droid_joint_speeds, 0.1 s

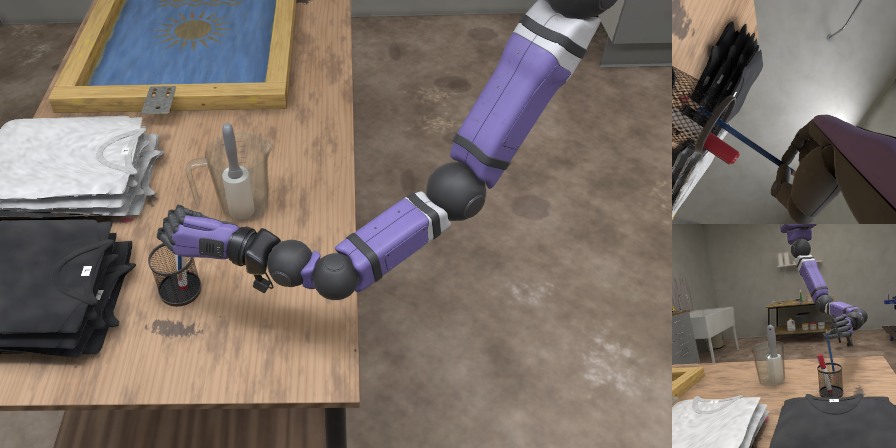R joints -10 28 61 58 5 -76, 635 -172 1046, 10 -99 -7, 97 8 22, 0, tips 18 39 103, 19 54 103, 7 33 77, -8 30 70, -18 30 62. Torso joints 364. Base. Camera 723 707 1879, -28 -64 -72, -90 43 -3

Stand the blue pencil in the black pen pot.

[-0.01, 0.18, -0.62, 0.07, 0.24, 0.38, 1.00, 0.000, 0.000, 0.000, 0.000, 0.000, 0.000, 0.000, 0.000, 0.000, 0.000, 0.000, 0.000, 0.000, 0.000, 0.000, 0.000, 0.000, 0.000, 0.00]
